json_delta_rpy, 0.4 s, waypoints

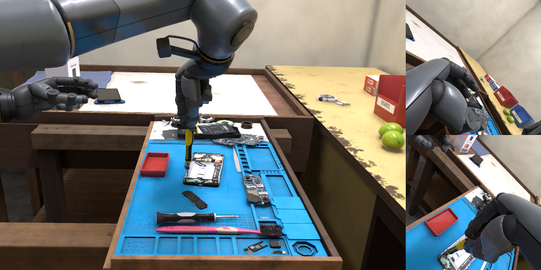R 700 -136 129, 0 5 -100, 11 99 5, 4, tips 17 35 123, 24 55 124, 6 56 124, -14 43 56. L 540 26 150, 89 -45 -6, -46 -89 -5, 42, tips 17 -17 124, 26 -76 124, 6 -75 124, -13 -41 66. Camera 451 -746 353, 39 85 -36, 91 -40 3

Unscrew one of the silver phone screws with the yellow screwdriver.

{"right": {"position": {"x": -1.0, "y": -0.3, "z": -2.0}, "rotation": {"roll": 0.1, "pitch": -0.1, "yaw": 3.1}, "grip": 0.00, "thumb": {"thumb_x": 1.1, "thumb_y": 10.6, "thumb_z": -3.1}, "index": {"index_x": 0.0, "index_y": -4.8, "index_z": -1.0}, "middle": {"middle_x": 0.0, "middle_y": -5.0, "middle_z": -2.5}, "ring": {"ring_x": 0.1, "ring_y": 0.0, "ring_z": -0.1}}, "left": {"position": {"x": 0.2, "y": 0.1, "z": -0.1}, "thumb": {"thumb_x": 0.2, "thumb_y": 0.2, "thumb_z": -0.1}, "index": {"index_x": 0.4, "index_y": 0.2, "index_z": 0.0}, "middle": {"middle_x": 0.0, "middle_y": -0.1, "middle_z": 0.0}, "ring": {"ring_x": -0.2, "ring_y": 0.0, "ring_z": 0.1}}}
